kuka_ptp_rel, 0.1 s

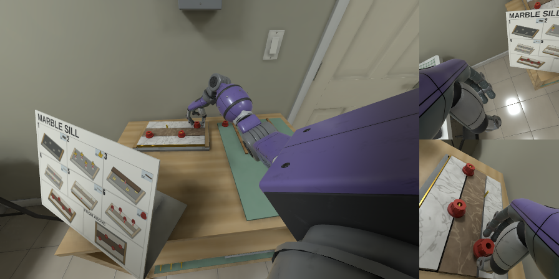R joints 70 41 4 63 54 -84 -44, 587 -460 56, -1 -1 -100, 90 43 -1, 35, tips 15 22 124, 24 72 125, 6 72 125, -10 40 66. L joints 150 28 -80 34 90 -115 -19, 558 292 435, -37 20 -91, -79 44 42, 30, tips 15 -24 125, 23 -69 125, 6 -69 125, -10 -40 66. Torso joints 392. Base. Head -49 41. Camera 154 -63 459, 50 -56 -66, -75 -66 0

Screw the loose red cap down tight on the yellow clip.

R: PTP_REL {A1 4.46, A2 -0.10, A3 -2.38, A4 -6.64, A5 1.21, A6 -2.17, A7 -8.82}
R: GRIP(34.6)
L: GRIP(29.7)
